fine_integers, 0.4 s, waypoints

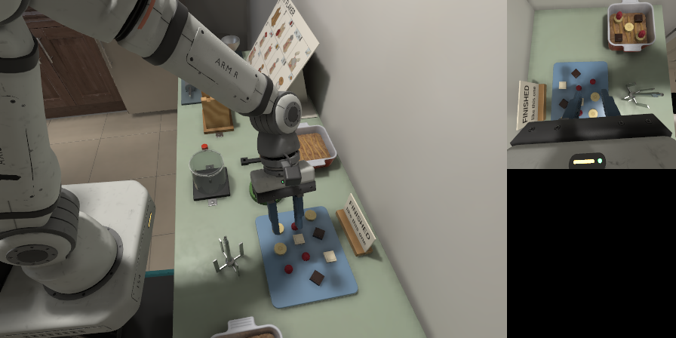R 500 -3 136, 9 -47 -88, -99 -16 -1, 37. Camera 416 -259 626, 5 63 -77, 100 -8 -1
50015,-335,13606,21152,-17957,5475,3674

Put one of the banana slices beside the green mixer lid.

49243,-193,2753,20445,-18632,5300,3674
